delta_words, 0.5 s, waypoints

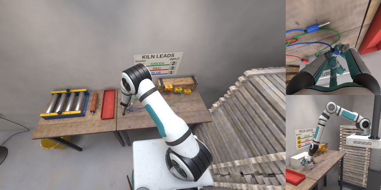R -147 914 570, -9 87 48, -39 -47 79, 43, tips 0 28 100, 14 -2 147, 18 24 146, -18 25 147, -10 0 144. Base. Camera 974, 0 81 59, 100 0 0

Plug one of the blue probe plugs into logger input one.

R left 4 down 23 away 11 tipnear 6 cw 15 tipleft 5 close 1t500499499i486502492m500500500r500500500l511499494
